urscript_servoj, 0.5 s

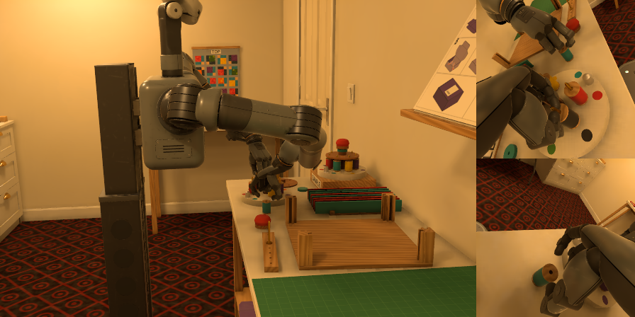R joints 79 24 -97 84 -56 47 104, 346 145 51, 0 0 -100, -64 77 0, 29, tips 17 15 108, 27 78 109, 6 43 75, -13 40 66. L joints 58 114 -107 117 -25 36 68, 349 342 73, 0 -2 -100, -34 94 -2, 0, tips 17 -36 107, 24 -52 109, 6 -45 63, -14 -43 57. Torso joints 659. Base. Camera 72 -1464 560, 11 97 -22, 99 -12 -2
servoj([1.3755, 0.4241, -1.6958, 1.4727, -0.9751, 0.8178, 1.8162]) # right
rq_move(178) # right
set_thumb([0.017, 0.015, 0.108]) # right
set_index([0.027, 0.078, 0.109]) # right
set_middle([0.006, 0.043, 0.075]) # right
set_ring([-0.013, 0.040, 0.066]) # right
servoj([1.0058, 1.9944, -1.8759, 2.0475, -0.4334, 0.6252, 1.1866]) # left
rq_move(255) # left
set_thumb([0.017, -0.036, 0.107]) # left
set_index([0.024, -0.052, 0.109]) # left
set_middle([0.006, -0.045, 0.063]) # left
set_ring([-0.014, -0.043, 0.057]) # left
set_torso([0.659])
set_base([0.000, 0.000, 0.0000])

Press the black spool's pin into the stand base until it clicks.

servoj([1.3350, 0.3828, -1.7132, 1.4074, -0.9777, 0.8083, 1.7755]) # right
rq_move(177) # right
set_thumb([0.018, 0.015, 0.108]) # right
set_middle([0.006, 0.043, 0.074]) # right
servoj([0.9888, 1.9622, -1.8948, 2.0288, -0.3964, 0.6014, 1.1364]) # left
set_thumb([0.018, -0.041, 0.104]) # left
set_index([0.024, -0.047, 0.107]) # left
set_ring([-0.013, -0.042, 0.057]) # left
set_base([0.000, 0.000, -0.0001])
